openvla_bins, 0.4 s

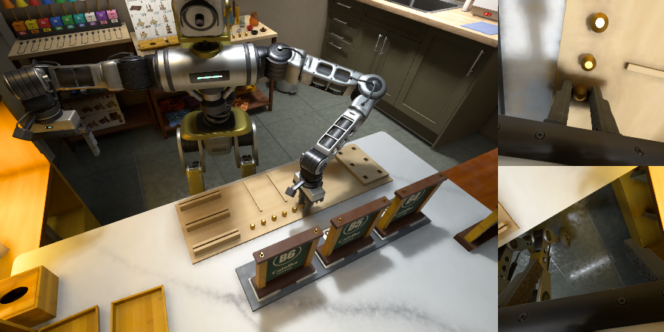R -489 -36 720, 1 70 71, -99 12 -10, 110. L 193 135 904, 1 71 71, -41 -64 65, 24. Base. Camera 1512, -1 -71 -71

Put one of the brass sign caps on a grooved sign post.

128 128 128 128 128 128 255 128 125 124 128 128 128 0 128 128 128
